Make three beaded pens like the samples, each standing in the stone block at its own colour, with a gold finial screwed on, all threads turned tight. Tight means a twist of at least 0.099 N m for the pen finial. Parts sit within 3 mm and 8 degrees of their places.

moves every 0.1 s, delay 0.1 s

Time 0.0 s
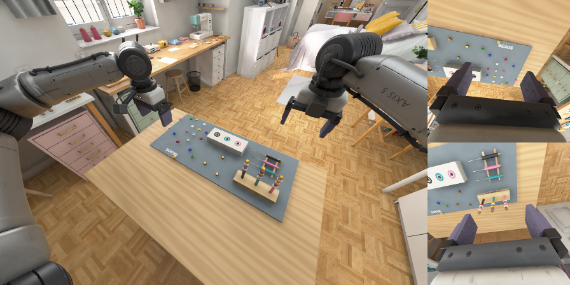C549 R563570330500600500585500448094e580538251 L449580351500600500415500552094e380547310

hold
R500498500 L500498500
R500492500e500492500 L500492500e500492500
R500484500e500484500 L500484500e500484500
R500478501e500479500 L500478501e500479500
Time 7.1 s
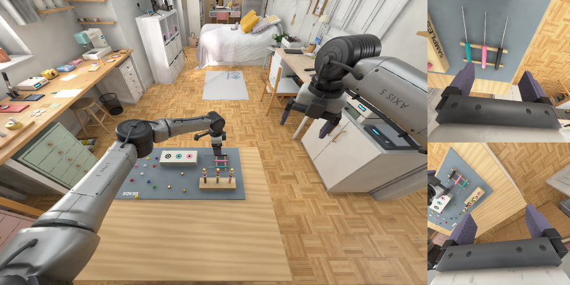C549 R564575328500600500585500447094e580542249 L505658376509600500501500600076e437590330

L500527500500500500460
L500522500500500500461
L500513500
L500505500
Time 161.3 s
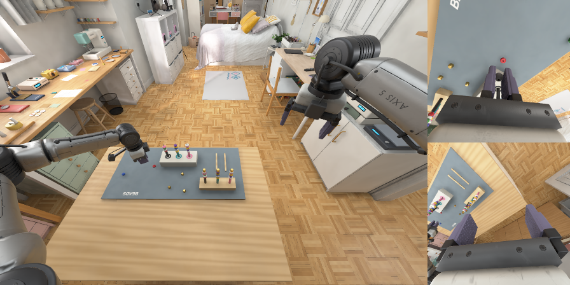C549 R564575328500600500585500447094e580543250 L416649355500600500458500591015e363581298

L533469523
L533473523
L531479521
L524488516
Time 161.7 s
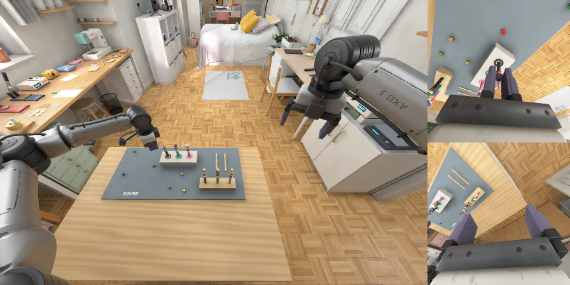C549 R564575328500600500585500447094e580543250 L430636365500600500458500591015e374581309

L516498511
L507503505
L502503501
L500502500
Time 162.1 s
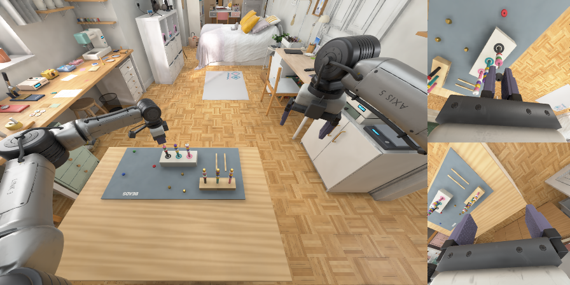C549 R564575328500600500585500447094e580543250 L436635369500600500458500591015e378582312

hold
hold
hold
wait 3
L500504500
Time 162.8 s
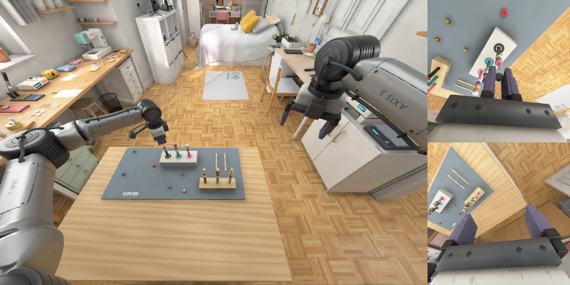C549 R564575328500600500585500447094e580543250 L436636369500600500458500591015e378582312

L499508500
L500511500
L500512500
L500514500
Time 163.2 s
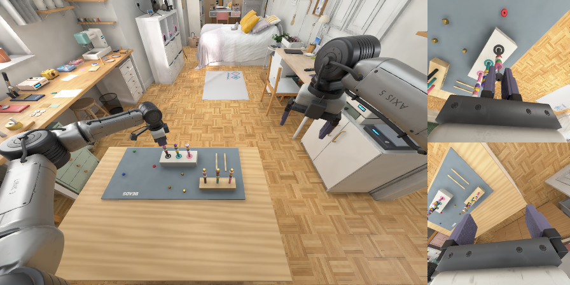C549 R564575328500600500585500447094e581543250 L436640369500600500458500591015e378583312

L500514500500500500513
L500510500
hold
hold
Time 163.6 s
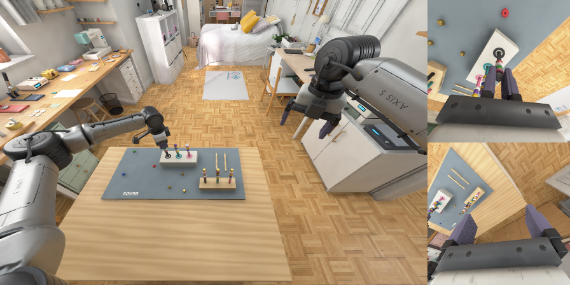C549 R564575328500600500585500447094e580543250 L436644369500600500458500591015e378584312

hold
hold
hold
hold
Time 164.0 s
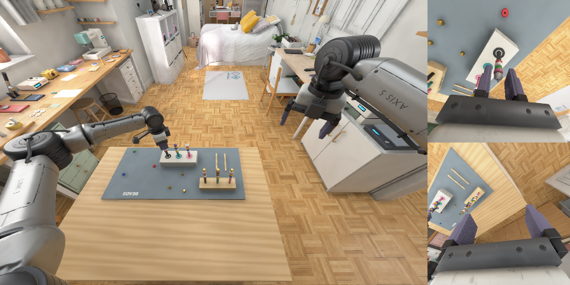C549 R564575328500600500585500447094e580543250 L436644369500600500458500591028e378584312

L501488499500496500500
L502478497500492500500
L508479491500488500500
L515487484500485500500e499494500
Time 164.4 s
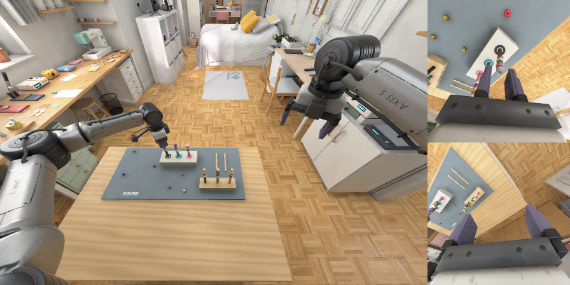C549 R563575328500600500585500447094e580543250 L437637367500600500448500585028e378583312

L520501480500483500500e502496502
L521513478500482500500e503503502
L520522478499481500500
L519525480499481500500
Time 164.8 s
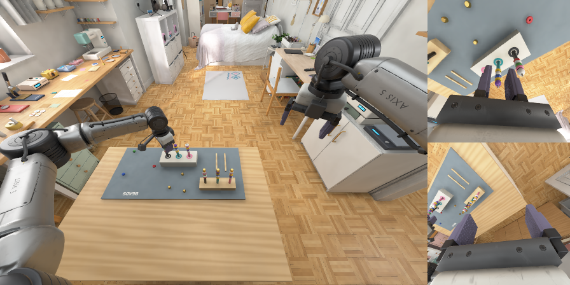C549 R564575328500600500585500447094e580543250 L446641358500600500427500568028e379583313

L517527482500481500500
L516528484500481500500
L514530485500481500500
L513532487500482500500
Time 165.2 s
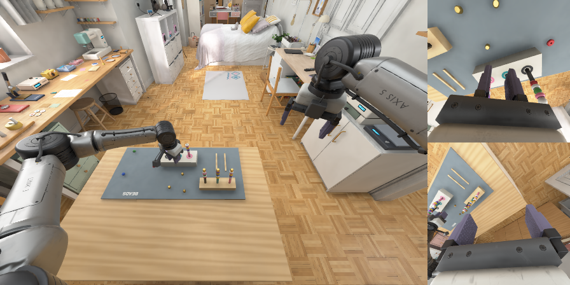C549 R564575328500600500585500447094e580543250 L453653351500600500411500545028e382588315

L510533489500482500500
L509533491500482500500
L506528494500484500500
L503522497500487500500e506506502
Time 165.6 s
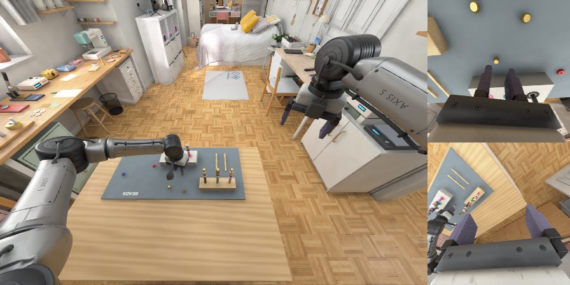C549 R564575328500600500585500447094e580543250 L457667347499600500402499520028e386594316

L500513499500492500500
L500505500
L500502500
hold
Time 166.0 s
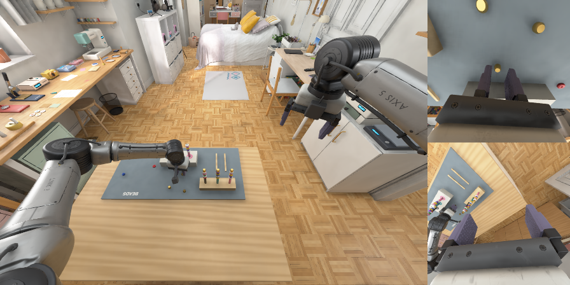C549 R564575328500600500585500447094e581543250 L457671347499600500401499513028e387595316

hold
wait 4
L501506500
L501511499
L501514499
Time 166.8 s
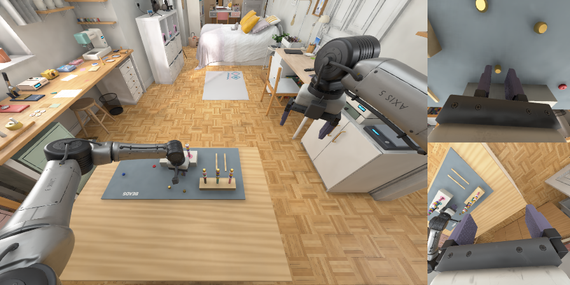C549 R564575328500600500585500447094e581543250 L457674347500600500401500513028e388596316

L501513499
hold
L500502500
hold
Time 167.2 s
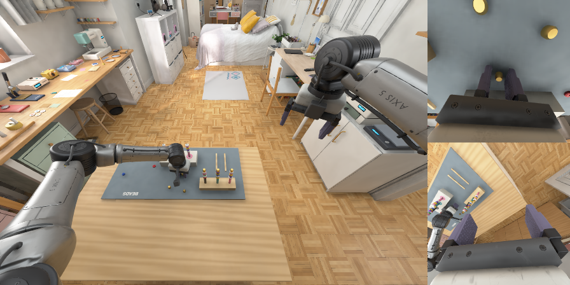C549 R564575328500600500585500447094e581543250 L458677346499600500401499513028e389598317

L500500500500500500472
L500500500
hold
hold
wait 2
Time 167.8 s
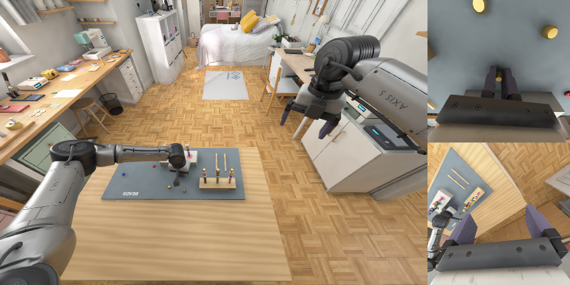C549 R564575328500600500585500447094e581543250 L458677346499600500401500513013e389598317

hold
hold
L500491500500496500500
L499480501500491500500
L497469503500486500500
